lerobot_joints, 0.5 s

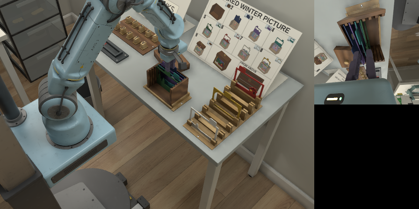R joints 30 29 26 120 -32 41 -90, 479 -70 145, 0 0 -100, -100 0 0, 15. Torso joints 510. Camera -168 -731 1040, 42 48 -77, 74 -67 -1
{"j1.pos": 29.7, "j2.pos": 28.7, "j3.pos": 25.8, "j4.pos": 120.3, "j5.pos": -32.2, "j6.pos": 41.0, "j7.pos": -89.7, "grip.pos": 21, "t1.pos": 509.8}

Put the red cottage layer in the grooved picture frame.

{"j1.pos": 35.0, "j2.pos": 33.5, "j3.pos": 26.2, "j4.pos": 102.3, "j5.pos": -34.3, "j6.pos": 56.7, "j7.pos": -105.1, "grip.pos": 21, "t1.pos": 509.8}
